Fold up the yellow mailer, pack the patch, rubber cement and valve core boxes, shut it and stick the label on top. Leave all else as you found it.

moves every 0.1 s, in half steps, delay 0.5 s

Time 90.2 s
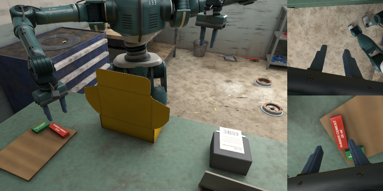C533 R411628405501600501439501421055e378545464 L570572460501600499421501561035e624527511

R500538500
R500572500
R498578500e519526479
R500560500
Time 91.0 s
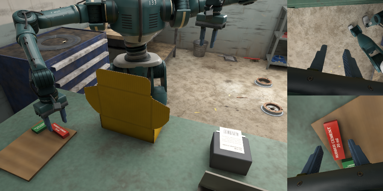C533 R411640404500600501439500420055e381549461 L570572460501600499421501561035e624527511

R500500500500500500460
R500500500500500500460
R500500500500500500460
R500498500500500500465
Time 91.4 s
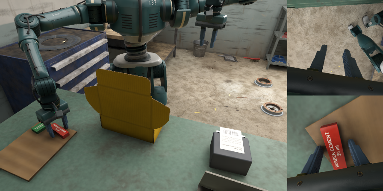C533 R411645404500600500440500420055e382551460 L570572460501600499421501561035e624527511

hold
R500500500
hold
hold
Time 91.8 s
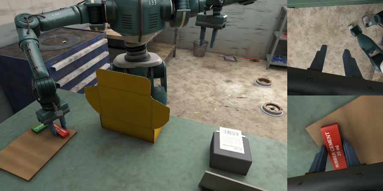C533 R411645404500600500439500420030e382551460 L570572460501600499421501561035e624527511

hold
R501466504
R503432513500504500500
R512422541500512500500
R523436572500520500500
R538448590500530500500e463480551
R553456595500540498500e473482541
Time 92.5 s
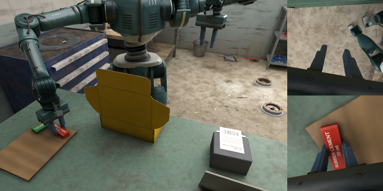C533 R411642404500600500440500420029e381550461 L570572460501600499421501561035e624527511

R578470586502552498500
R597482572502562498500
R610492558502570498500
R615498547500574498500e553492434
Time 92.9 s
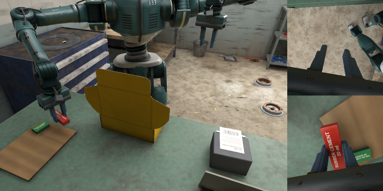C533 R415629415500600499431499427029e373544470 L570572460501600499421501561035e624527511

R619500536500576498500e574492420
R622500522500574498500e585496418
R612500491500566498500
R598500462500558498500
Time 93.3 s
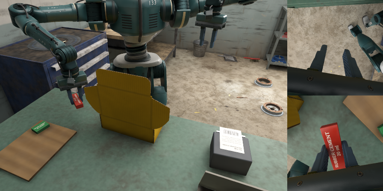C533 R432623431500600500408500460029e375543468 L570572460501600499421501561035e624527511

R578500441500544498500
R556498438500530498500
R529498459498516498500
hold
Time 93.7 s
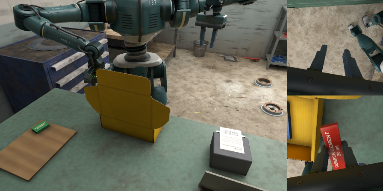C533 R457623437500600500401500512029e393542451 L570572460501600499421501561035e624527511

hold
hold
R498506498
R498514500
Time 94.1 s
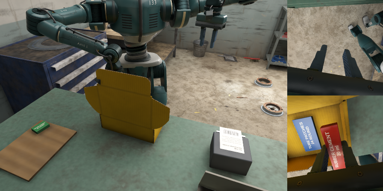C533 R472623425500600501408500540029e405544443 L570572460501600499421501561035e624527511

R500526502e509506496
R500540502502500502500
R498568500
R500592500500498500500
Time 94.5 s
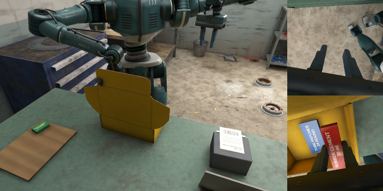C533 R472623425501600500409501541029e405544443 L570572460501600499421501561035e624527511

R500584500
R500562500498500500513
R500532500
hold
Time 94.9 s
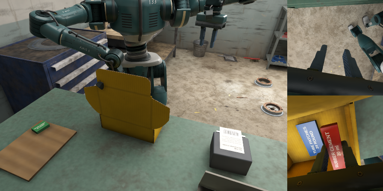C533 R472630425499600500409499541029e407548442 L570572460501600499421501561035e624526511

hold
hold
hold
R500458500
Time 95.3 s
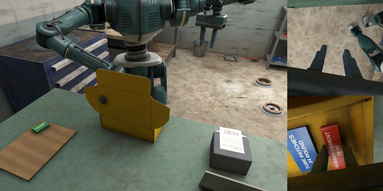C533 R472646425499600500409499541036e410556442 L570572460501600499421501561035e624526511

R500416500
R495396503
R489406514e471448510
R468436534502502500500e457458521 Le498496500
R445470558502504500505
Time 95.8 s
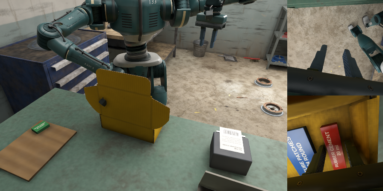C533 R472646425499600500409499541042e409555442 L570572460501600499421501561035e624526511

R417492564502504500500
R397496554500506500506
R382500528500506500500
R376500504502506500504
